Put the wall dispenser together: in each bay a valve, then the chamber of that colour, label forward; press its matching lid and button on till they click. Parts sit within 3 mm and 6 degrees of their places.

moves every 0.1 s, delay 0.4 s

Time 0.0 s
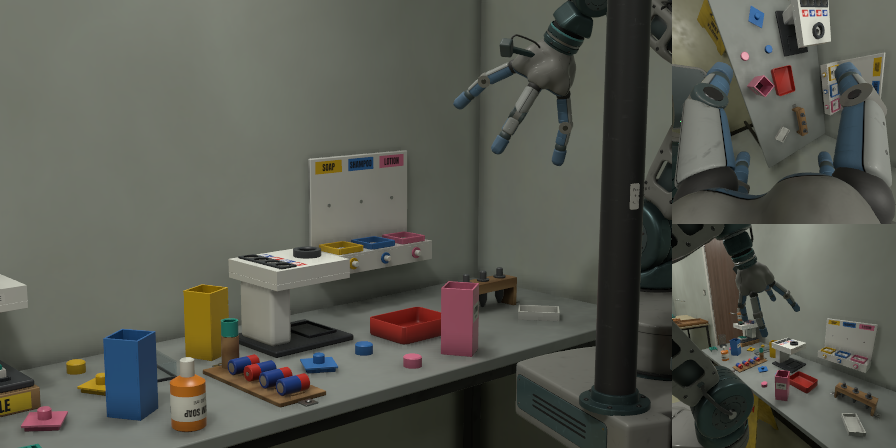C509 R571529679459584534534479592160t500407658i593500658m500593658r407500658e640510625

hold
R500497500
R500490500e500491501
R500482500e500482500
R500476500e501477501
R500475500e502476503
R500477500e500478501
R500483500e497481494
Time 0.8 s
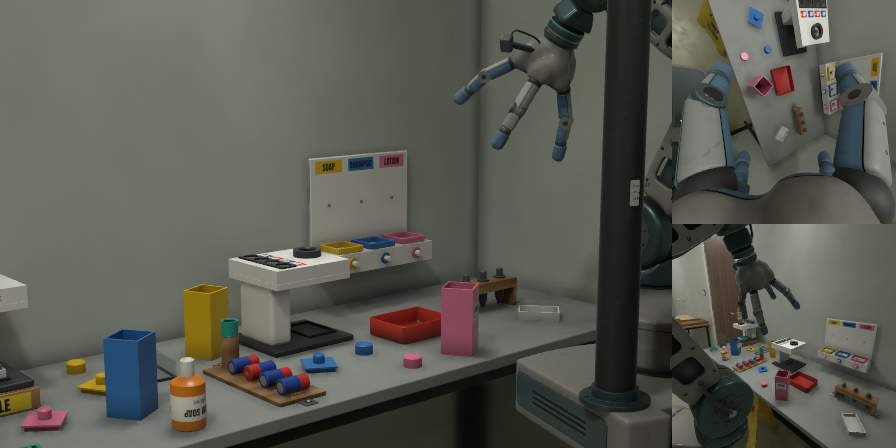C509 R571526680459584535534479592160t500407658i593500658m500593658r407500658e640509625

R500492500e497490494
hold
hold
hold
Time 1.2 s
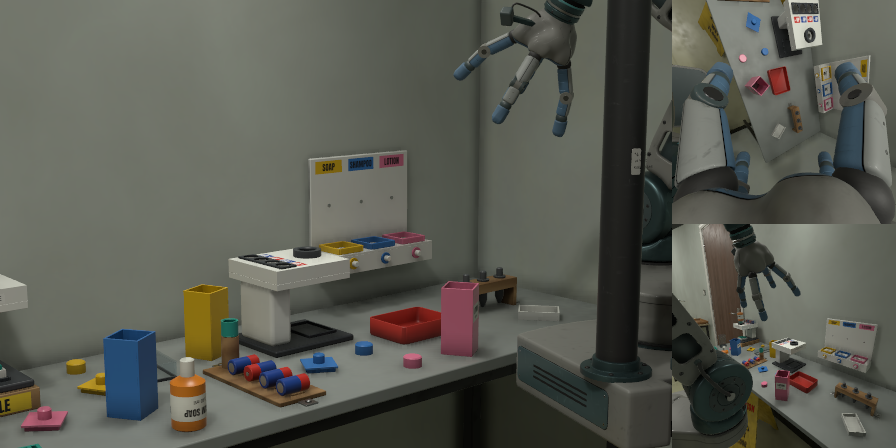C509 R571516680459584534534479592160t500407658i593500658m500593658r407500658e641499626

hold
hold
B500500504
B500500513
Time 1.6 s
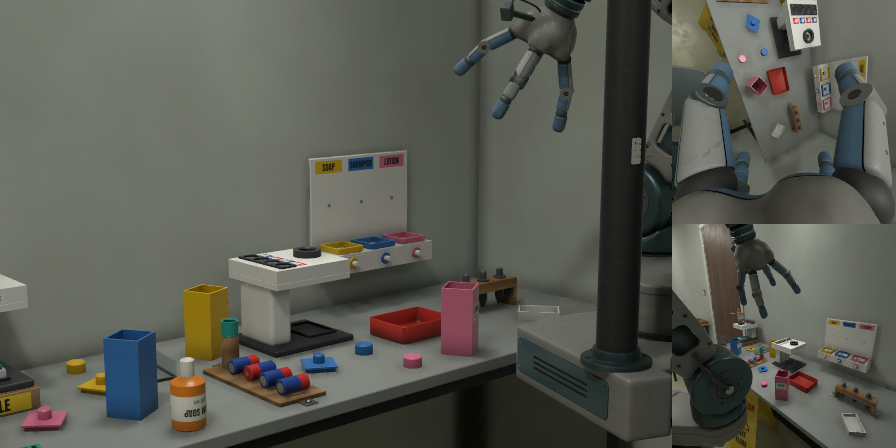C509 R571515680459584534534479592160t500407658i593500658m500593658r407500658e640497624

B500500524
B501500534
B501500543
R499500500 B500500551
B500500558
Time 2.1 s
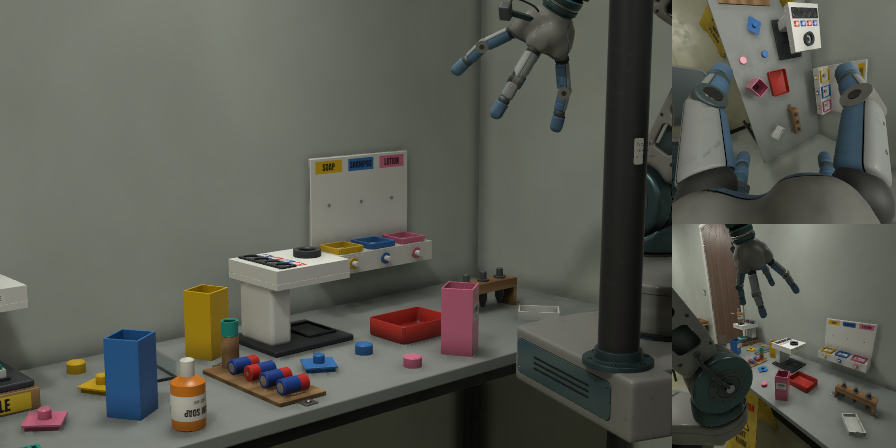C509 R569515679458584534533479592160t500407658i593500658m500593658r407500658e639497625

B501500563
R500500500 B501500569
B501500573
B501500577
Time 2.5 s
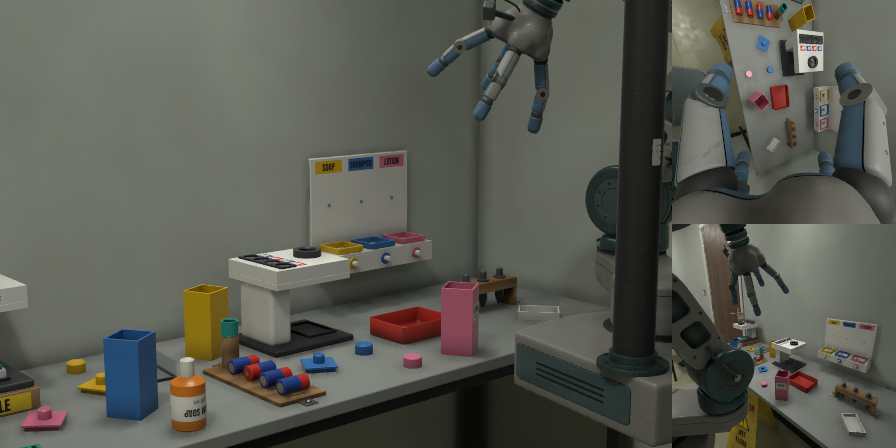C509 R557515670454584527518479596160t500407658i593500658m500593658r407500658e635497627

B501500578
B501500579
B501500578
B501500576
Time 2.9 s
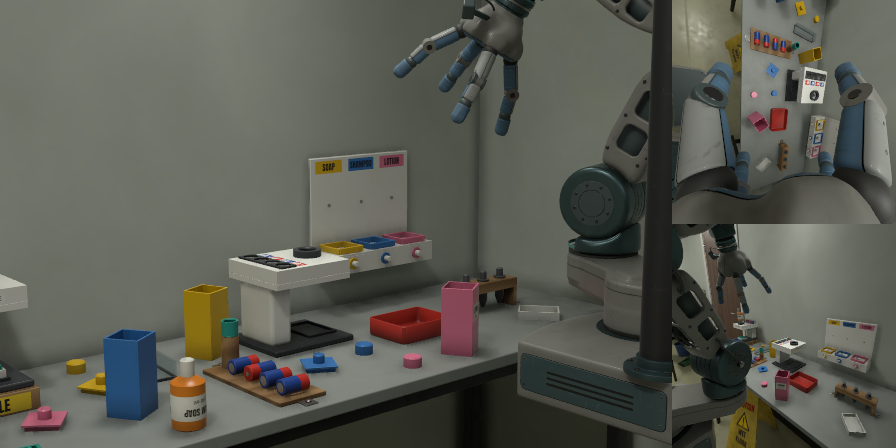C509 R542515655449584517497479598160t500407658i593500658m500593658r407500658e628497630

B501500573
B501500568
B501500562
B501500555
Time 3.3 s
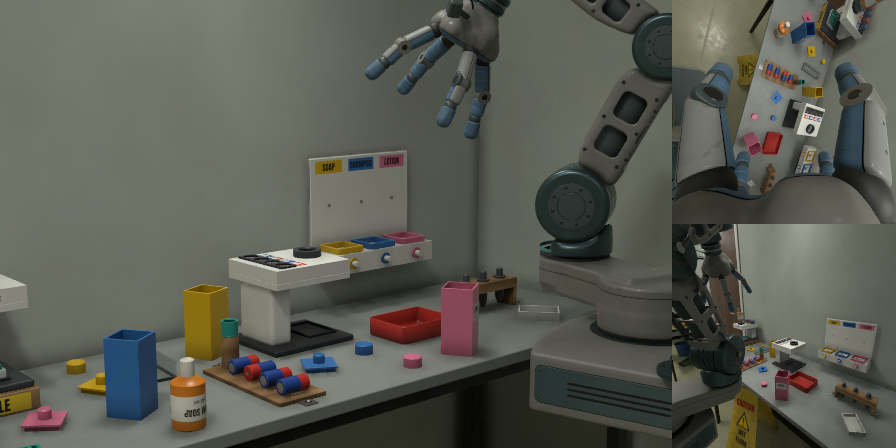C509 R530515635447584504474479594160t500407658i593500658m500593658r407500658e619497631

B501500548
B500500539
B500500530
B500500520
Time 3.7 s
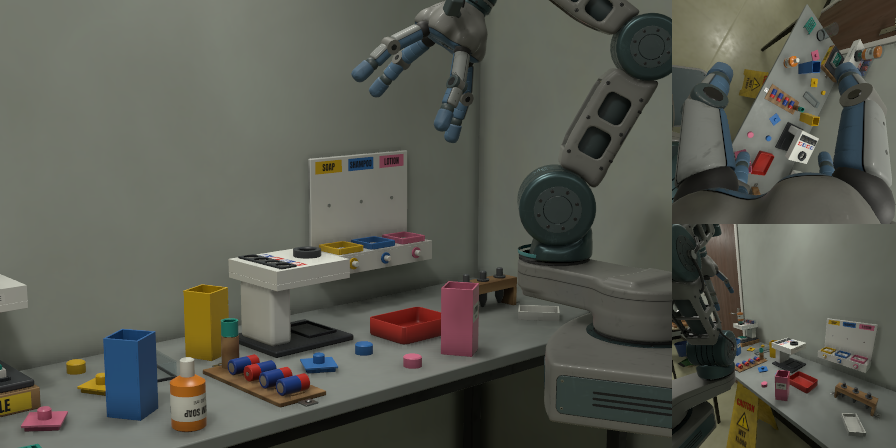C509 R523515616447584493455479587160t500407658i593500658m500593658r407500658e611497631

R500500501 B500500511
B502500499
B506500486
R499500501 B513500471
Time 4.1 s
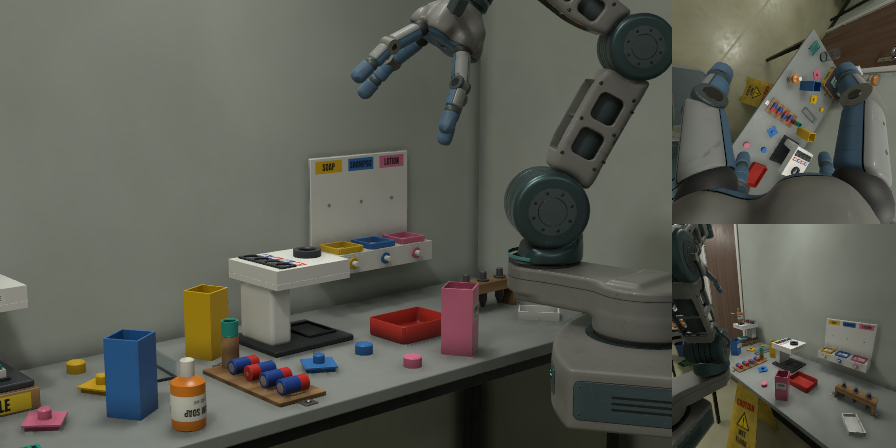C509 R522515605448584487446479581160t500407658i593500658m500593658r407500658e607497630

B519499457
R499500502 B524499445
B528498438
R500500501 B531498433
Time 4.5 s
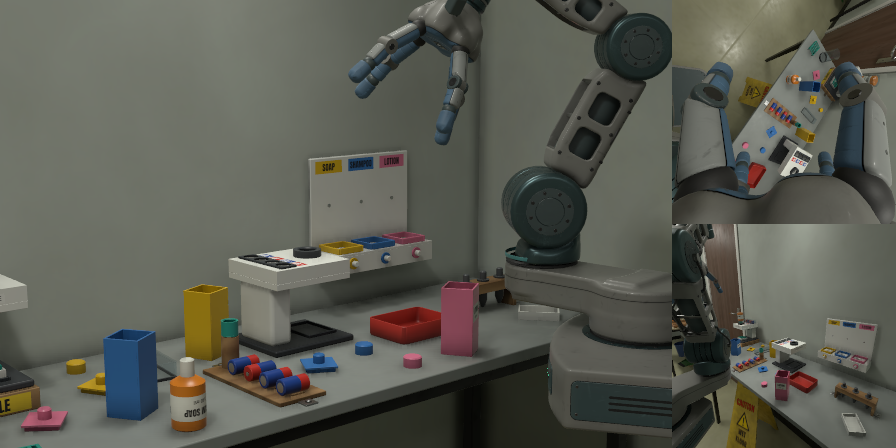C509 R520515608448584488447479582160t500407658i593500658m500593658r407500658e606497630

B533498430
B532498430
B531498433
B528498439
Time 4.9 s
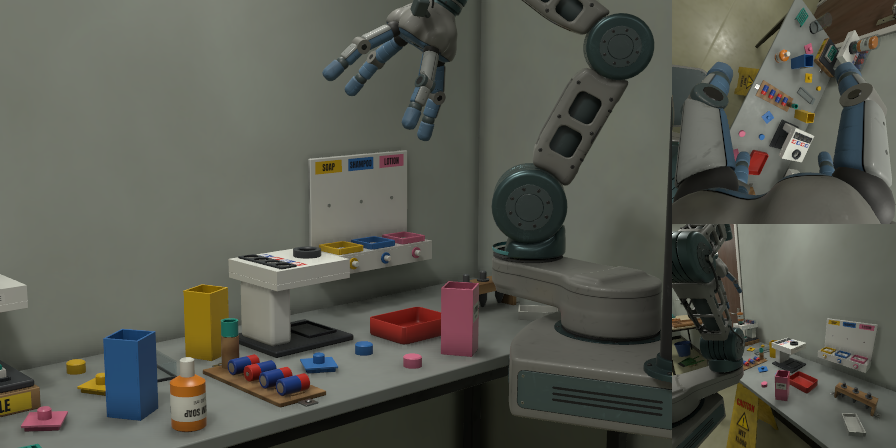C509 R513515629446584497462479590160t500407658i593500658m500593658r407500658e602496636

B524499449
B518499461
B512499474
B506499487
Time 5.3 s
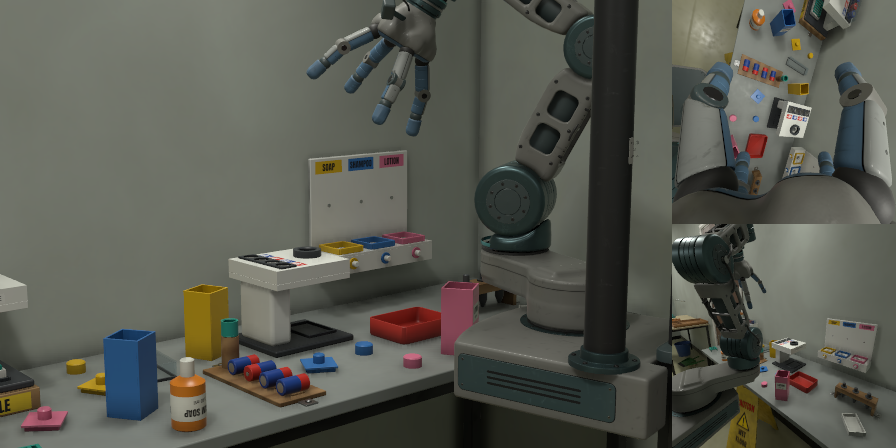C509 R509515657447584509482479596160t500407658i593500658m500593658r407500658e597496644

R500500498
hold
hold
hold
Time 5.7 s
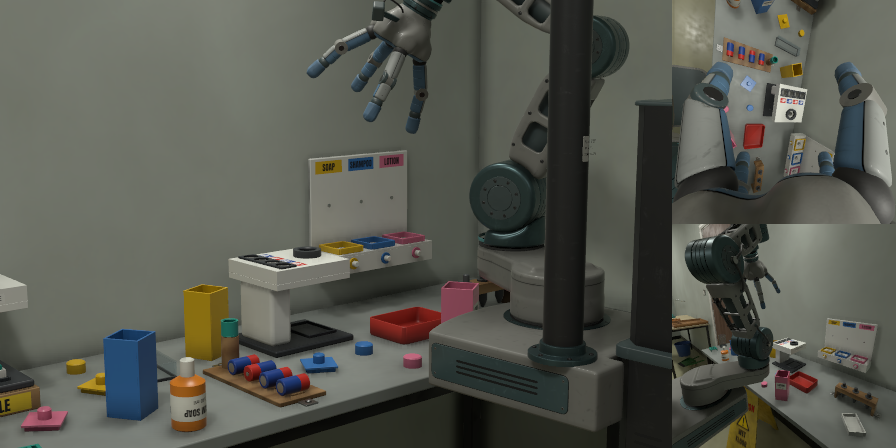C509 R510515671448584514493479598160t500407658i593500658m500593658r407500658e596496649

hold
hold
R503502504t500508500i492500500m500492500r508500500 B500500500
R508506510500501500500t500512500i488500500m500488500r512500500
R518514520498505500500t500511500i489500500m500489500r511500500
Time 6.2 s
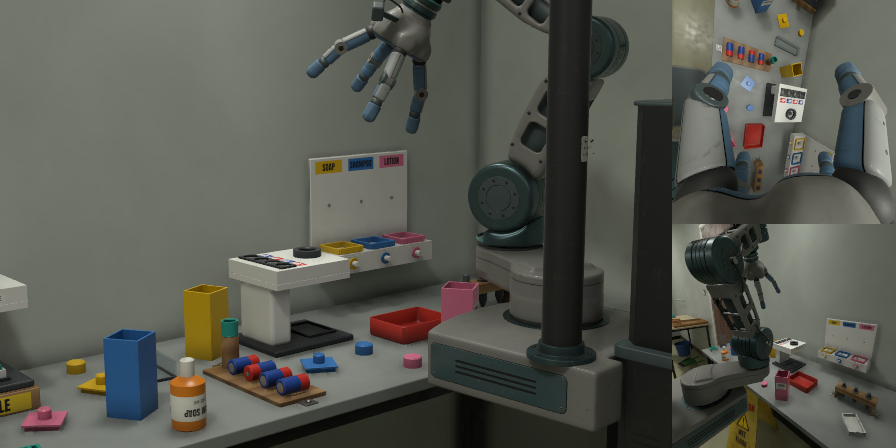C509 R510515670448584514493479598160t500407658i593500658m500593658r407500658e596497649

R526522530496511501500t500511499i490500499m500490499r510500499
R530527536494518502500t500511500i489500500m500489500r510500500
R531529537492523502500t500511500i489500500m500489500r511500500
R530530536491526502500t500512500i489500500m500489500r511500500
R531530536492528503500t500511500i489500500m500489500r511500500
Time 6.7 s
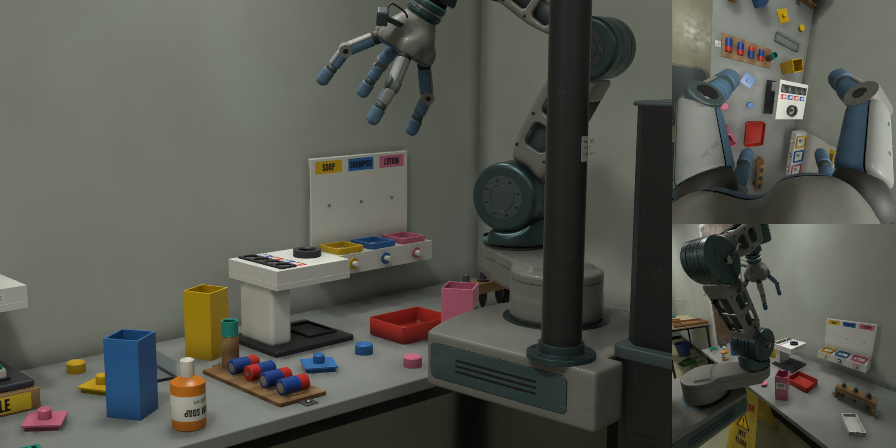C509 R512517673449584515494479598149t500416658i584500658m500584658r416500658e598497646

R531530535492528503500t500511500i489500500m500489500r511500500
R531531534492528504500t500512500i489500500m500489500r511500500
R531532535493528505500t500512500i489500500m500489500r511500500e478506485
R531532534494528505500t500512500i488500500m500488500r512500500
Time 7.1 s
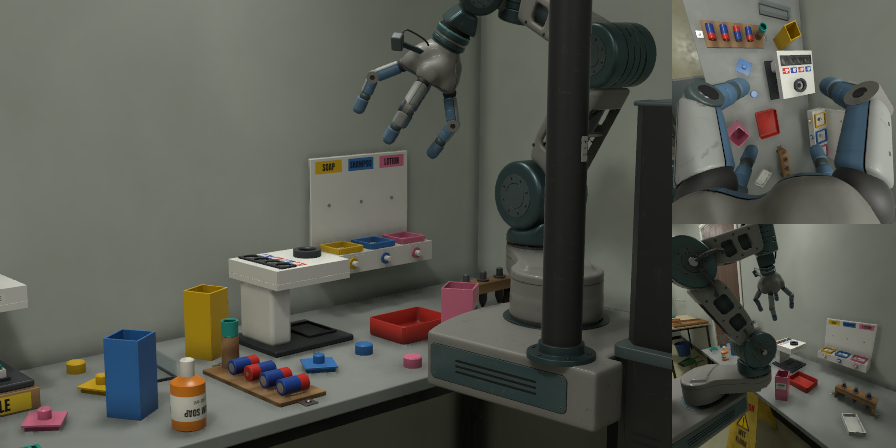C509 R524529688451585520522490597123t500430658i572500658m500572658r428500658e600500635

R530532534494528505500t500512500i488500500m500488500r512500500
R530532534494528506500t500512500i488500500m500488500r512500500
R530533534494529507500t500513500i487500500m500487500r513500500
R529533532495528507500t500513500i487500500m500487500r513500500
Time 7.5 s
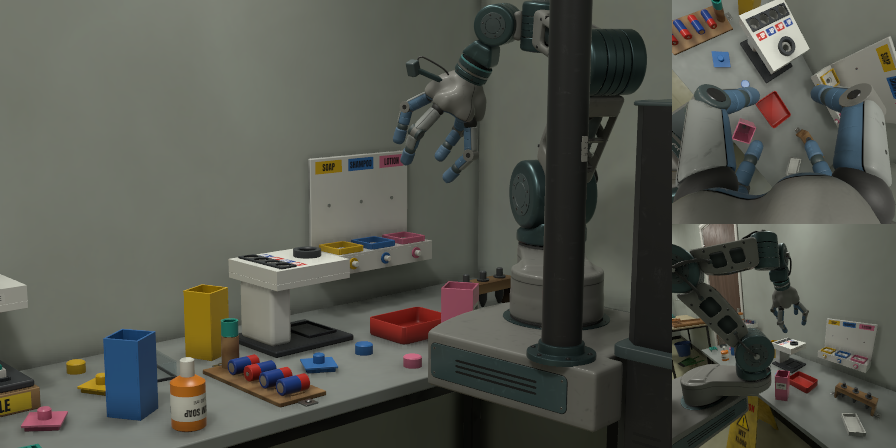C509 R539544706457585529563505578091t500447658i557500658m500557658r442500658e593502627

R524528526496523506500t500506500i487500500m500487500r513500500e497491513
R519523521497519505500i498500499m500498499r502500499e525489514
R517520519498516504500t500511496i484500494m500484494r516500494e544487517
R519524521498518505500t500502500i495500500m500495500r505500500e546484525
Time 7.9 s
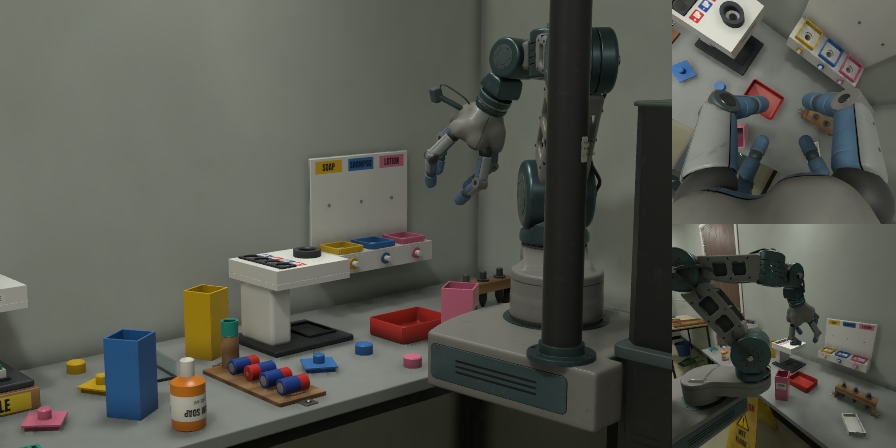C509 R550556719461585536585517550066t500460658i545500658m500545658r455500658e585501628

R522531525498522508500t500511495i481500493m500481493r519500493e534483534
R523537525498522508500t500496501i502500502m500503502r498500502e520485540
R522538522498518507500e511489542
R516533517499511504500t500494503i508500504m500508504e507494538
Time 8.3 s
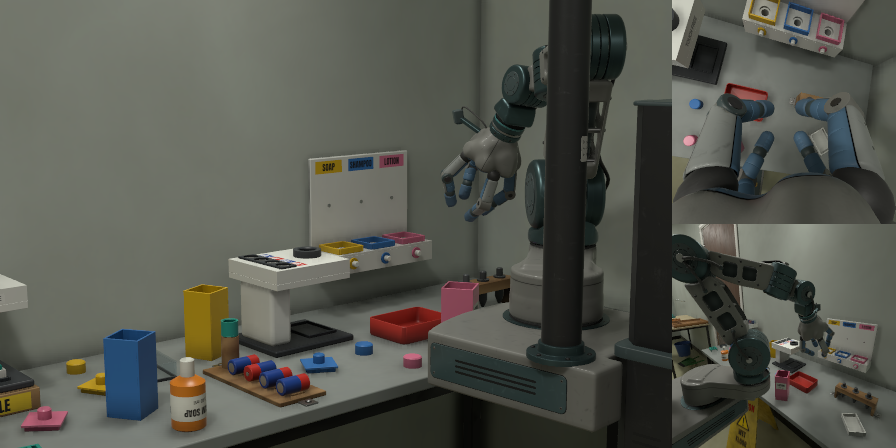C509 R560568730467584542594528519046t500469658i534500657m500534657r466500657e593496635

R510525511500505502500e506498529
R505516505501502501500e505500518
R501508502i501500500e503500509
Re502500504
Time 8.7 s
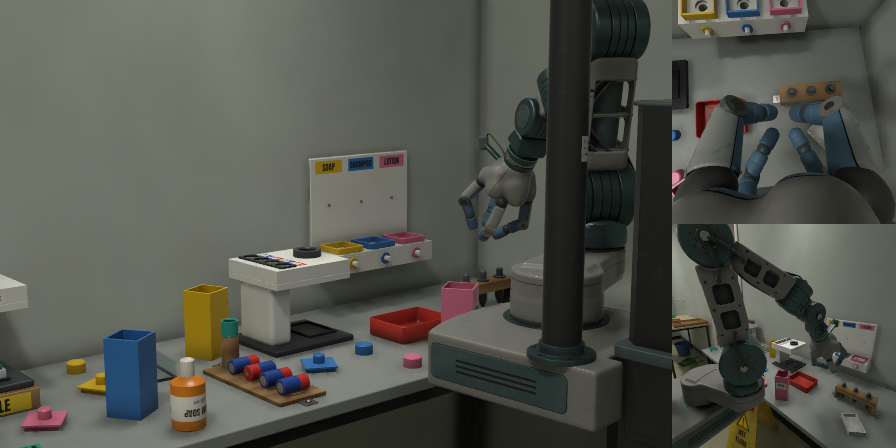C509 R571584741472583548592538487033t500473656i525500656m500525656r475500656e603489652

R499501500
hold
R499500500
hold
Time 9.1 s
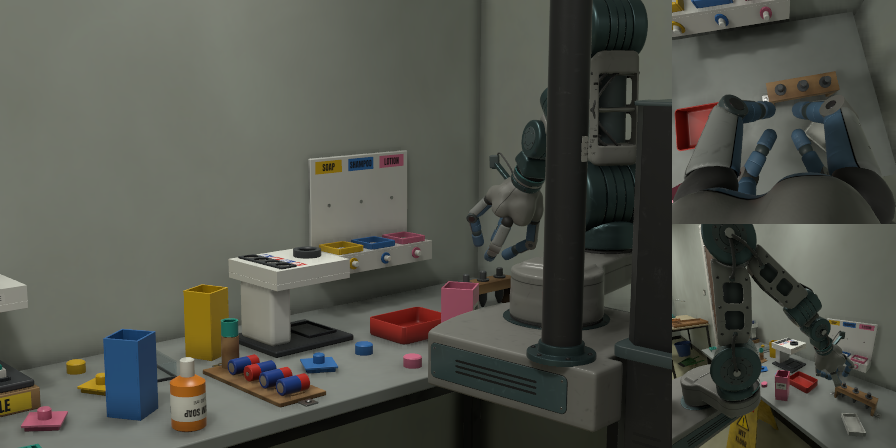C509 R575591744473582550590540483038t500471658i528500658m500529658r472500657e605489660

hold
hold
R498501503
R495503507
R490506515e497503519
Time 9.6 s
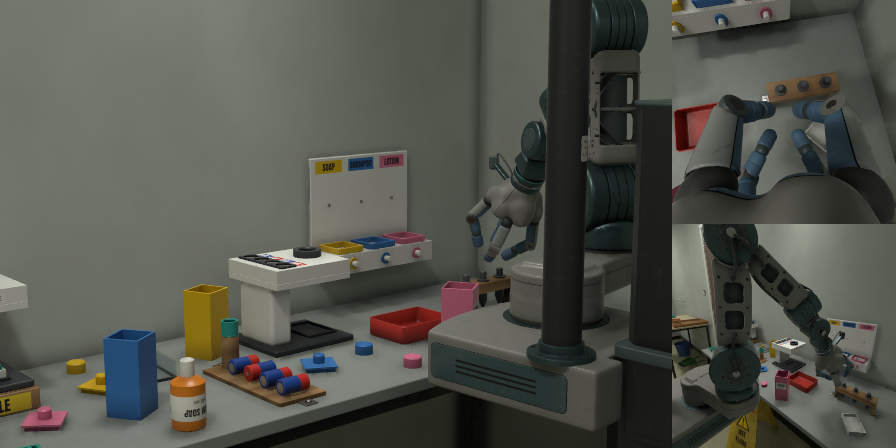C509 R575592744473582550590540483038t500471658i529500657m500529658r472500657e605489661

R487509521e496505527
R486511523e492506530
R485512522500500500500e489507529
R485513521
R487513519
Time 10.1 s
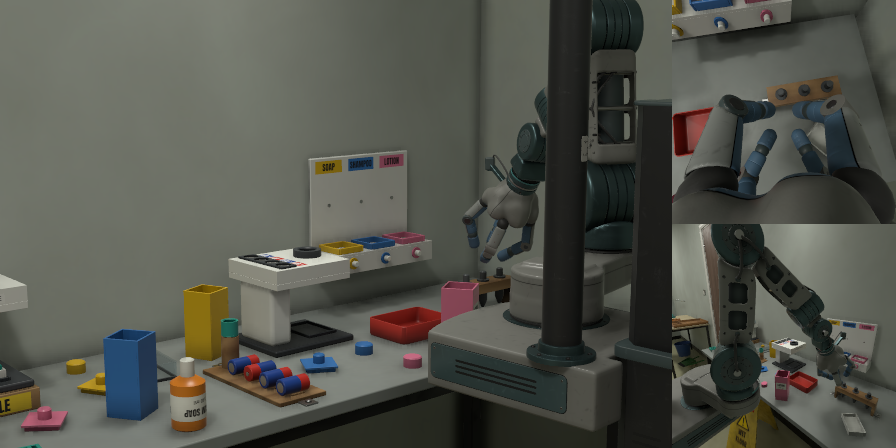C509 R572593748473582550590540483038t500471658i529500657m500529658r472500657e604489665

R490514516500500500500
R492515512
R495515507
R497513504t500505500i495500500m500494500r504500500
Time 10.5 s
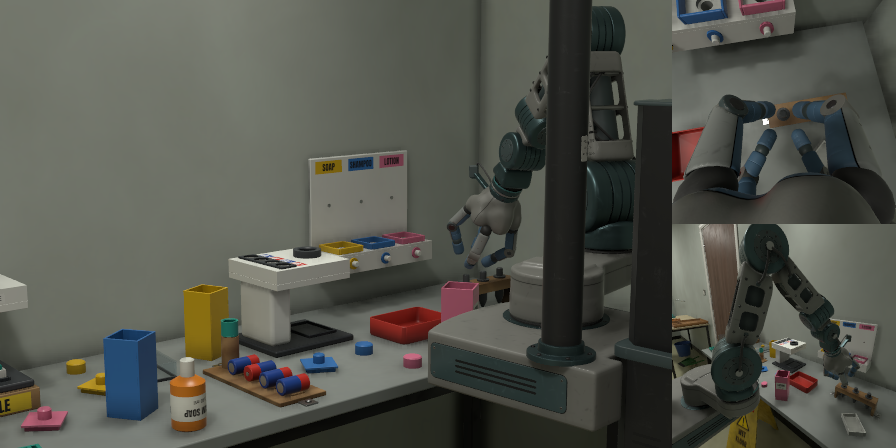C509 R566598757473583549590540483038t500471658i529500657m500529658r472500657e600492677

R499509501
R500505500t500505500i495500500m500494500r504500500
Rt500505500i495500500m500494500r504500500
Rt500505500i495500500m500499499r504500500
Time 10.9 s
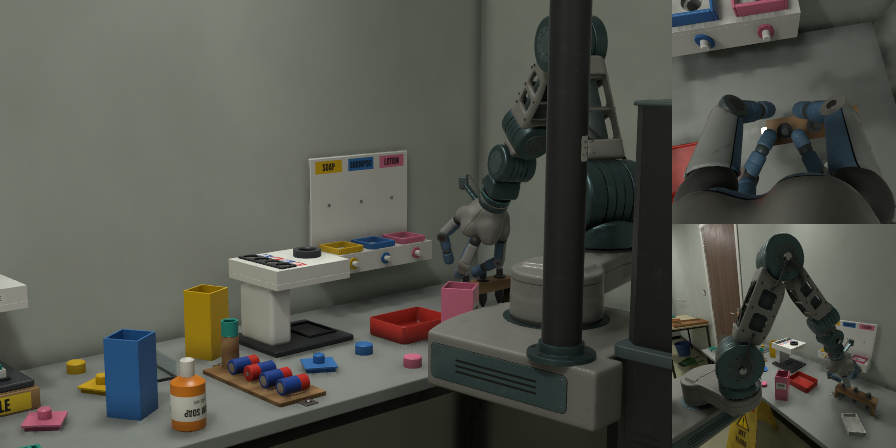C509 R562604762473583549590540483038t500471658i529500657m500529658r472500657e596495686

Rt500505500i495500500m500500499r504500500
Rt500505500i495500500r499500500
Rt500505500i495500500
Rt500505500i495500500
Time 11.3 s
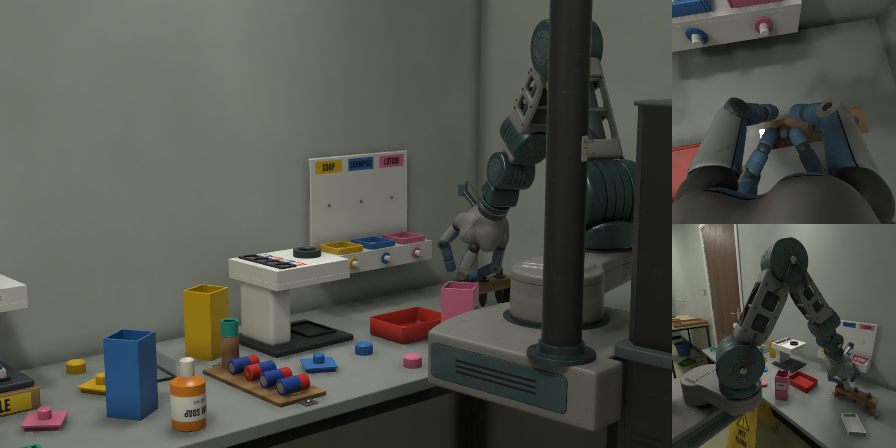C509 R562607763473583549590540483026t500477658i523500657m500523658r476500657e595497688

Rt500505500i495500500
Rt500505500i495500500
Rt500506500i495500500
Rt500506500i495500500
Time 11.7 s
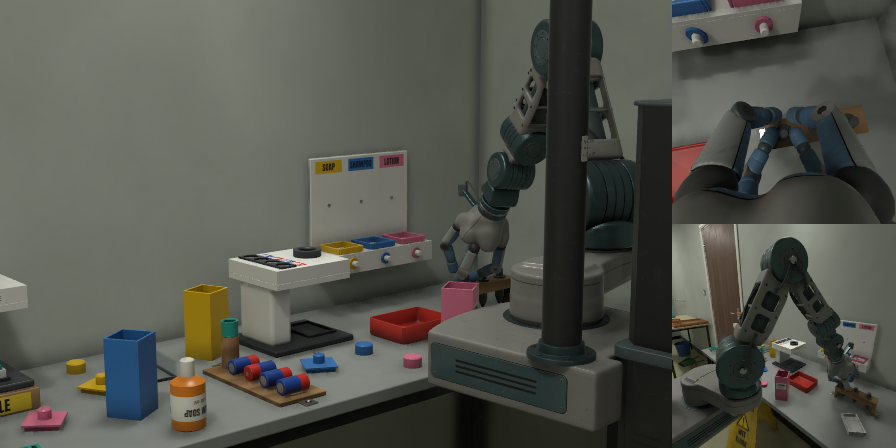C509 R562607763473583549590540483021t500484658i517500657m500524658r477500658e595497688

Ri494500499
Rt500503498i496500498m500497499r503500499
Rt500505497i493500496m500495498r505500498
hold
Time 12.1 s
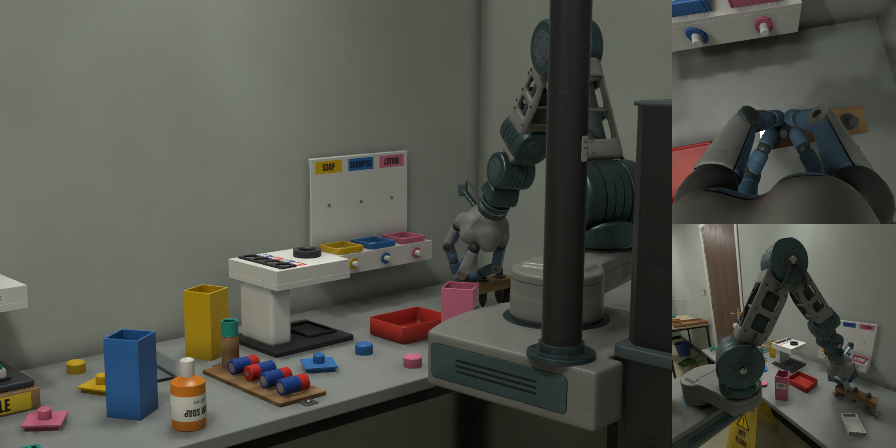C509 R562607763473583549590540483015t500489658i512500658m500524658r476500658e595497688

Rt500504497i494500496
Ri495500497
R499499500i495500497
R499497500t500503498
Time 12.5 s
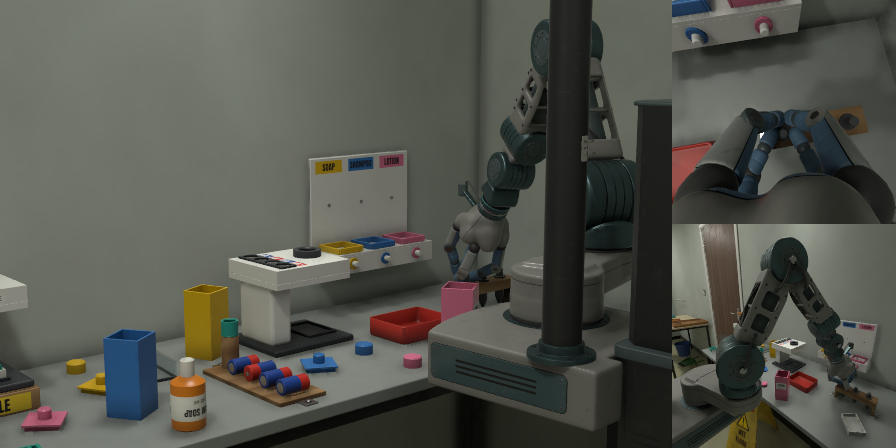C509 R562607763473583549590540483013t500491659i512500659m500523657r477500657e595497688

R499493500
R499487500i496500497
R499481499
R500477499
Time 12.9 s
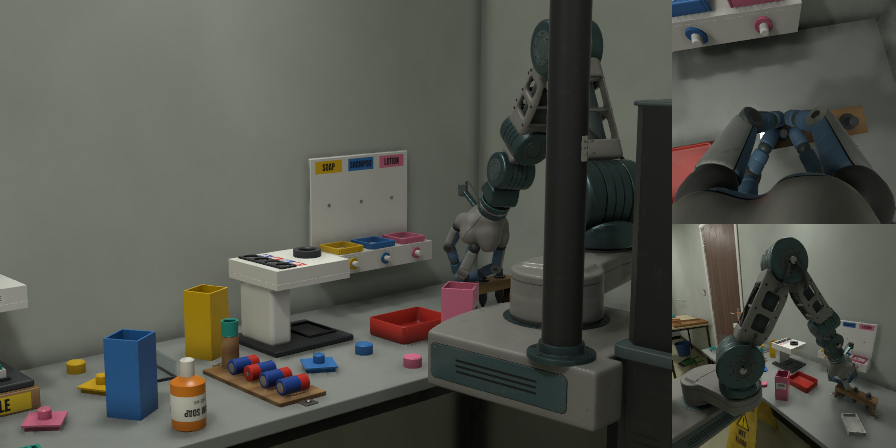C509 R562607763473583549590540483013t500491658i511500658m500523657r479500656e595497688

R498475500
R494473500t500502498i496500498
R487472500
R475468499
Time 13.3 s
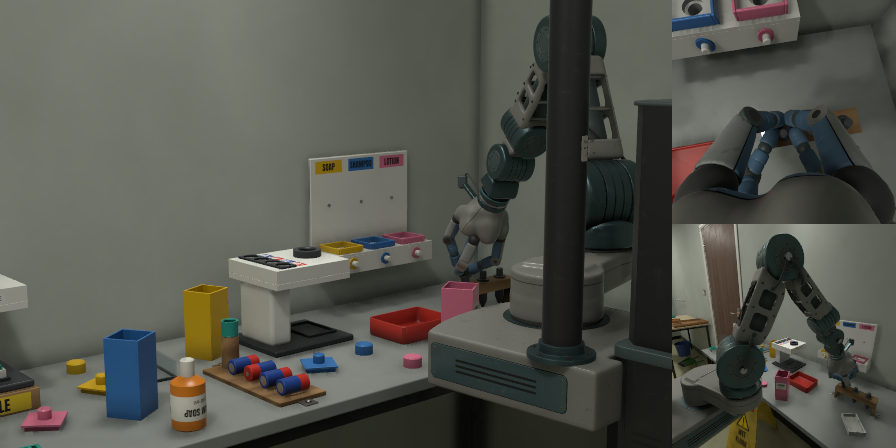C509 R562602763473583549590540483013t500491657i512500657m500523657r478500657e596495685

R465465499500499500500
R461465498500497500500i497500498
R460468498500495500500t500502499
R458471498500494500500
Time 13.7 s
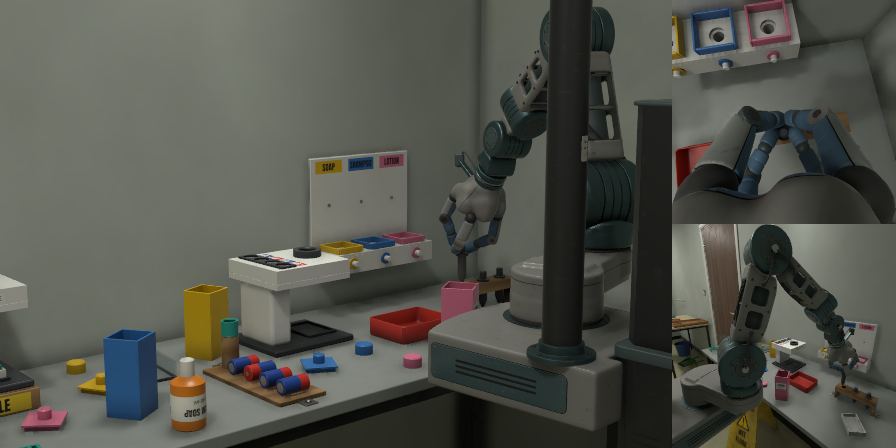C509 R560591762473583549590540483012t500491657i512500657m500521657r479500656e597492678

R455475496500494500500
R452481494500494500500
R453489493500494500500
R455499493500494500500
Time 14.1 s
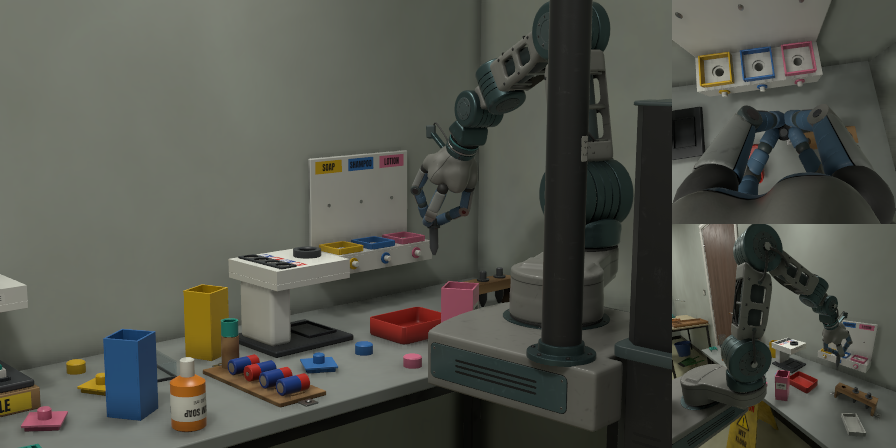C509 R546578762471582549590540486012t500490657i512500657m500521657r479500656e592490673

R462507493500495500500
R474509494
R485508496i497500498
R493505498
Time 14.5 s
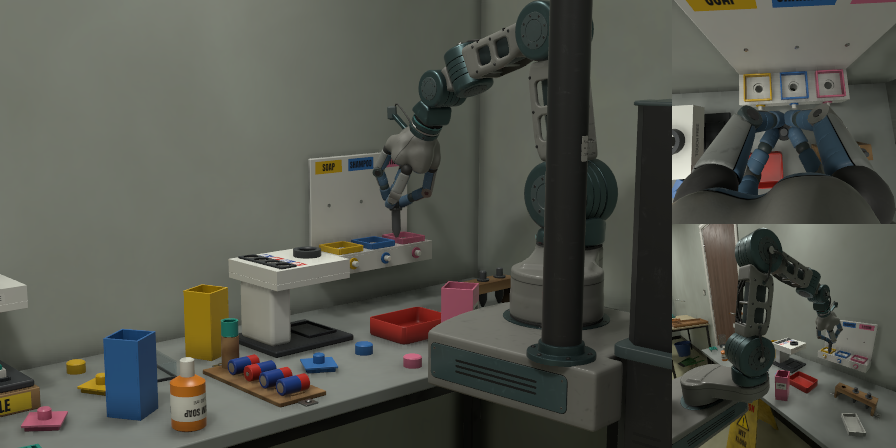C509 R524568759467583545592540495012t500490657i512500657m500521657r479500656e585490674

R497503499t500501499
R499501499i498500499
hold
hold
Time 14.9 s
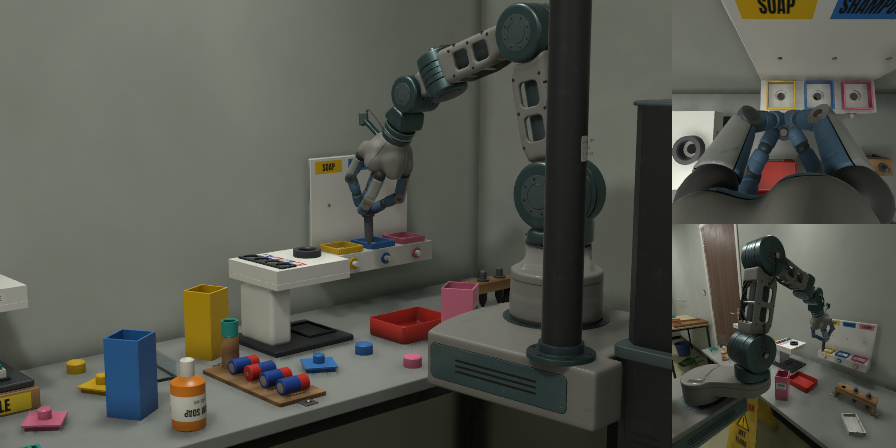C509 R512571756465583544592540499012t500490657i512500657m500521657r479500656e579490677

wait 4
R498500503
R494499507
R488499514501500501500
R484499520502500502500
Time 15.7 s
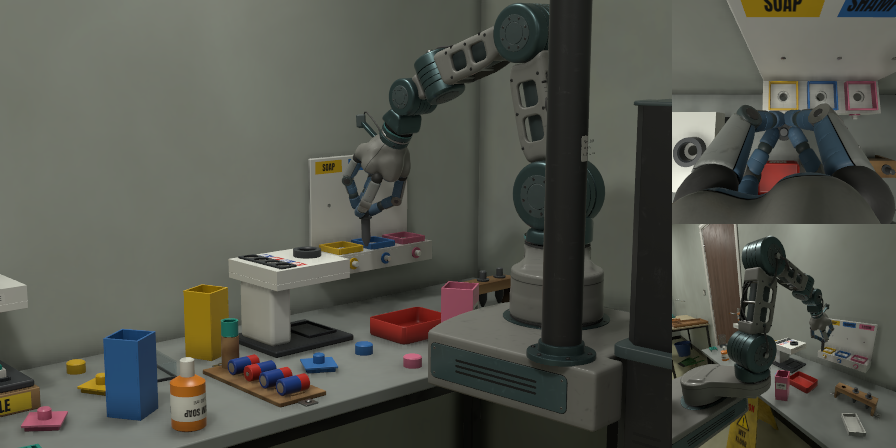C509 R511572756465583544592540499012t500490656i512500656m500521657r479500656e578491677

R482501522502500502500
R482503522502500502500
R484507519502500502500
R487511515502500501500
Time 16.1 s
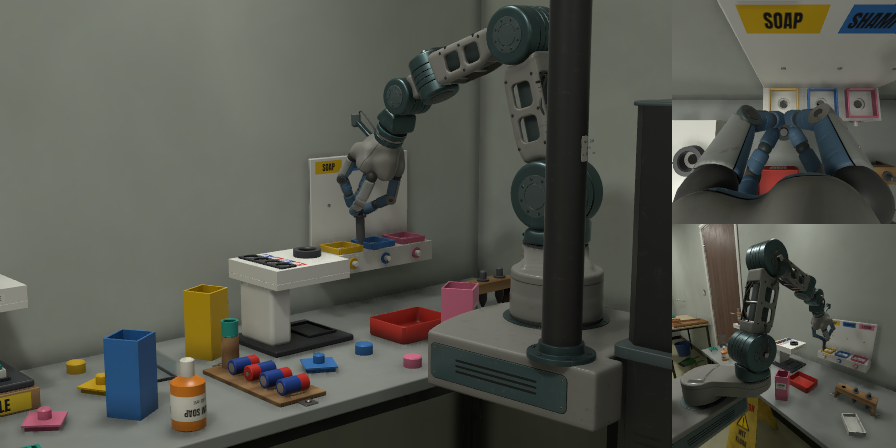C509 R508571760464582544591541499012t500490656i512500656m500521657r479500656e576491679

R493515509e493508511
R497518504
R501520501
R500521499
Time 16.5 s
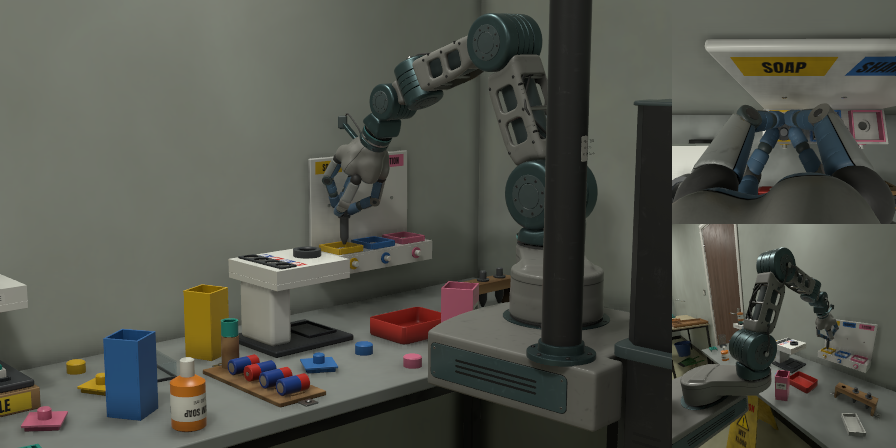C509 R500574769462580546590543500012t500490656i512500656m500521657r479500656e569494686

R499521499
R501522499
R501527499
R501525500
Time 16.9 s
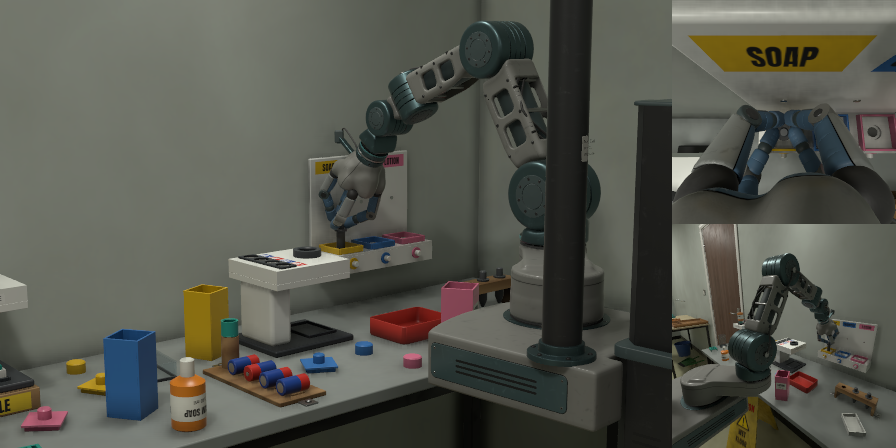C509 R499582770462580547590543500012t500490656i512500656m500521656r479500656e566497690

R501519499
R500514499t500501499
R500509499t500496500i503500500m500501501r499500501
R500505499t500487501i512500501m500504502r496500502
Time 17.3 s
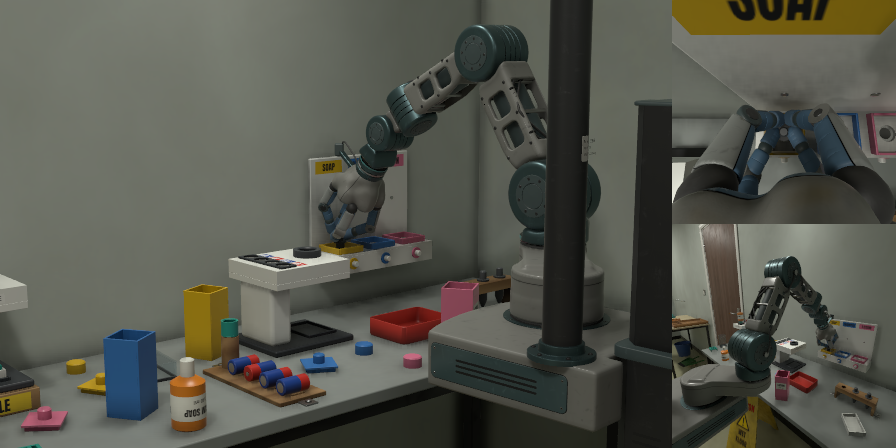C509 R499587771462579548590543501010t500490656i512500656m500519655r480500655e564499692

R500502499t500482501i517500501m500506502r494500502
R501500499m500507502
R501496498t500493500i507500500m500507502r494500502
R502491497t500499500m500507502r494500502
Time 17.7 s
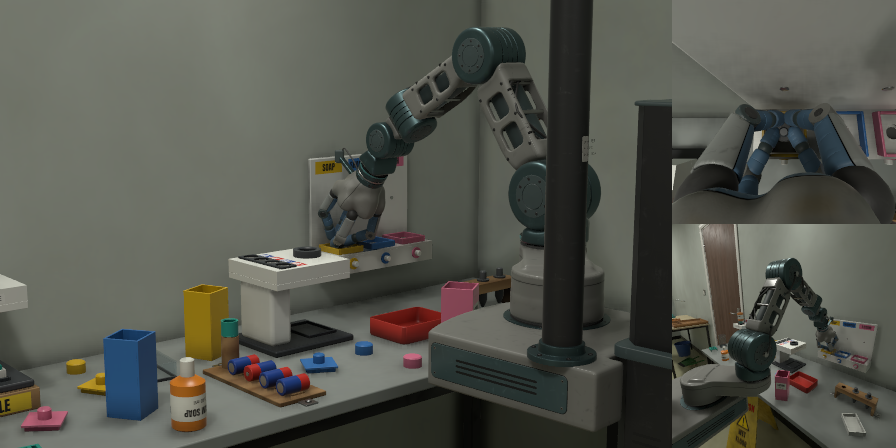C509 R499590770462579548590543501011t500489656i513500657m500519655r480500655e563500693

R502486498t500503499i494500498m500496499r504500499
R502486498t500509496i485500493m500484493r515500493
R501490499t500502500i498500500m500496500r504500500
R500494499t500500502i501500502m500499502r501500502
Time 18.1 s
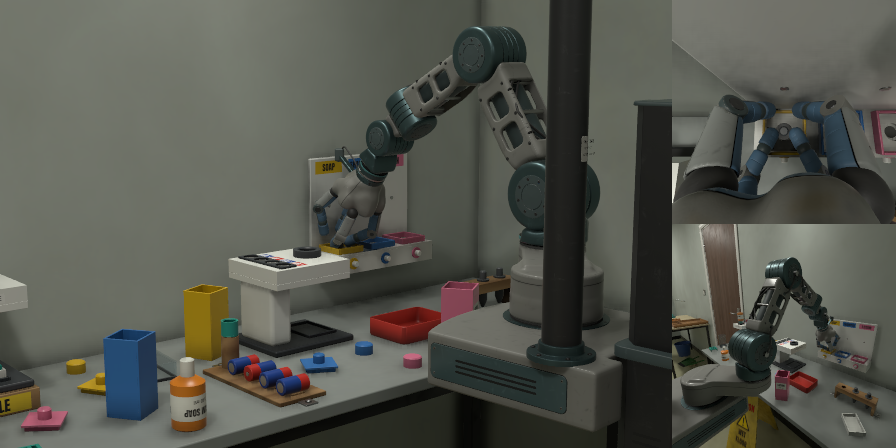C509 R499589770462580547590543500034t500472657i528500657m500525657r475500657e563499693

Rt500499503i504500504m500502504r498500504
Rt500502501i500500502m500498502r502500502
Rt500505500i497500501m500496500r504500500
Rt500506500i495500500m500494500r506500500
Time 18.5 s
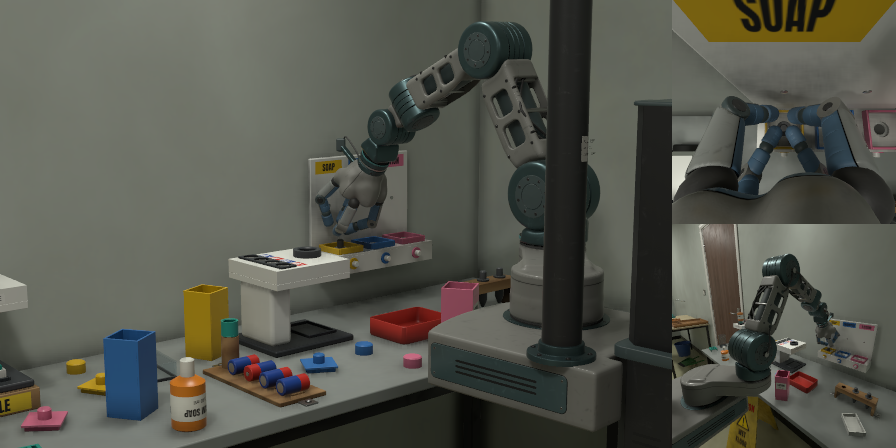C509 R500584769462580547590543500022t500477656i521500655m500518655r482500655e565497691

Rt500506500i495500500m500494500r506500500
Rt500506500i494500500m500495500r505500500
Rt500506500i495500500m500494500r506500500
R500501500t500506500i494500500m500494500r506500500
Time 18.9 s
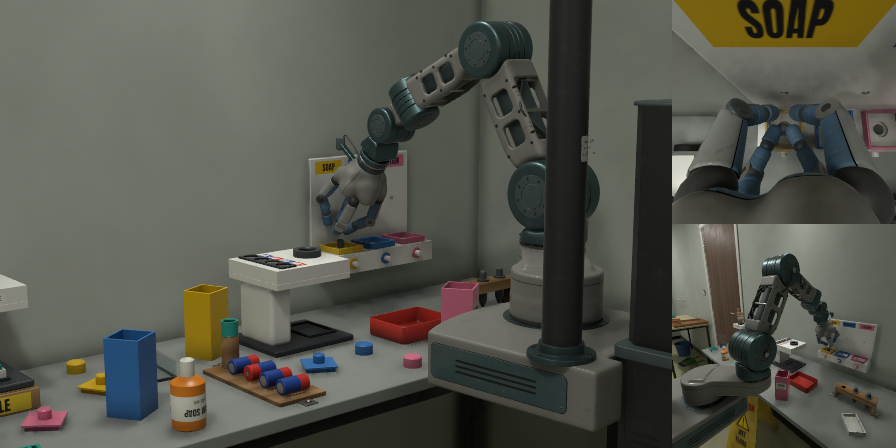C509 R500584769462580547590543500019t500479658i522500658m500517658r483500658e565497690

R500502500t500506500i494500500m500494500r506500500
R500502500t500506500i494500500r506500499
R500502500t500506499i494500499m500495498
Ri493500499
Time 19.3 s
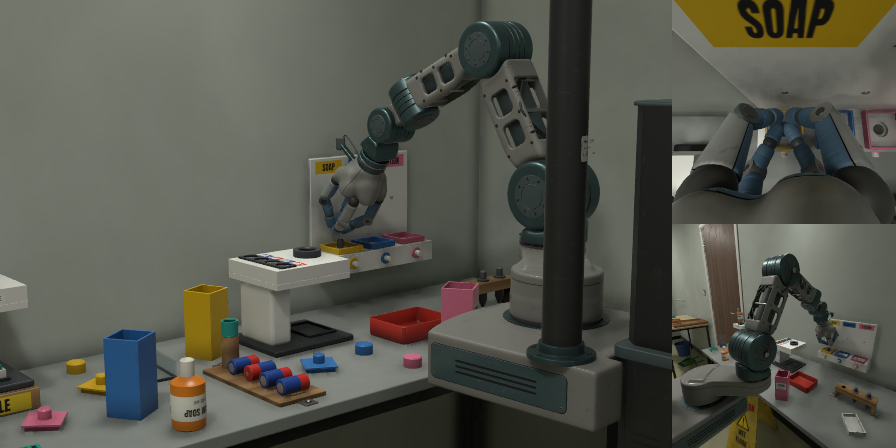C509 R500584769462580547590543500006t500486658i516500658m500511658r488500658e565497690

R500502500t500507497i492500496m500490495r511500495
R500503500r510500495
R500506500i493500496m500491495
R500509500r509500495
